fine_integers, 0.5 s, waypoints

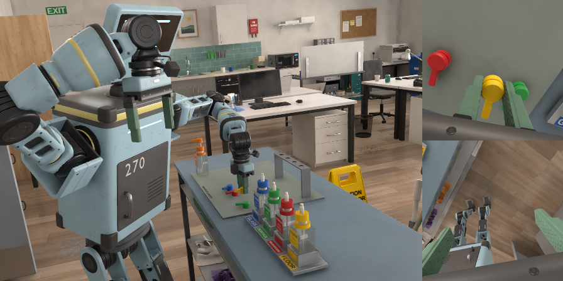R 360 -269 1335, 0 0 -100, 0 -100 0, 110. L 248 398 913, 0 0 -100, 82 -57 0, 27. Base. Camera 886 -922 1515, -49 84 -25, 87 48 -9
36043,-26871,133497,-31412,36,-45,11000,24756,39846,91337,27827,14567,-83,2702,0,0,0

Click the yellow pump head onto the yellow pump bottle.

36104,-26878,133470,-31412,35,-37,11000,42054,35772,98702,28386,13555,-58,0,0,-5,-2
